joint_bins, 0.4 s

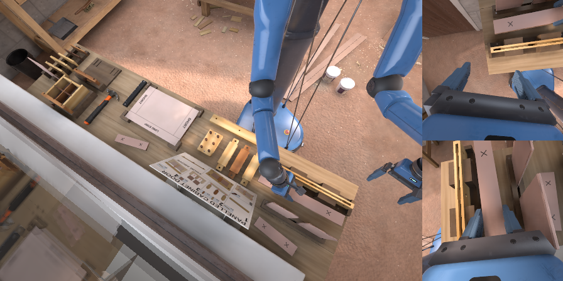R joints 2 14 77 33 -73 116, 600 -117 889, 34 51 -79, 84 -55 0, 44. L joints -4 25 95 7 -105 134, 614 153 1033, 24 -14 -96, -78 -61 -11, 94. Torso joints 772. Base. Camera 657 -398 1739, -35 -5 -93, 6 100 -7

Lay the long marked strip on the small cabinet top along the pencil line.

115 133 137 135 96 105 93 128 128 128 128 128 128 255 128 128 128 128
